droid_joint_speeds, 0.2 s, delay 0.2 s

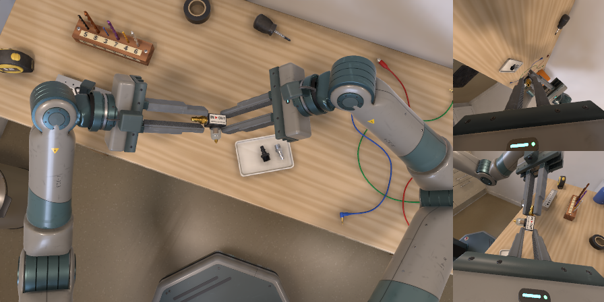R joints 33 59 -13 116 -78 80 -26, 546 -279 983, 24 72 -65, 92 -37 -7, 21. L joints 56 -8 -31 77 -95 93 97, 570 -226 1007, -36 -81 -47, 65 -57 50, 24. Torso joints 644. Camera 385 -187 1836, 13 -7 -99, -44 -90 1

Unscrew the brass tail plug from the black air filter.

[0.00, 0.00, 0.00, 0.00, 0.00, 0.00, 0.00, 1.00, 0.02, 0.01, -0.03, -0.02, 0.04, -0.03, -2.00, 0.81, -0.001]
